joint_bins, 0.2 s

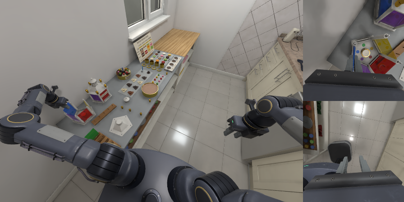R joints -27 -10 -29 118 -27 72 6, 301 -308 314, 0 0 -100, 0 -100 0, 35. L joints 86 53 53 49 -48 68 -32, 319 761 140, 16 5 -99, 30 -95 0, 3. Torso joints 561. Base. Head 14 52. Camera 44 20 787, 60 15 -79, 24 -97 0

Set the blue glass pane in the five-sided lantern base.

128 128 128 128 128 128 128 82 128 129 127 129 128 126 128 1 128 128 128 128 128 128
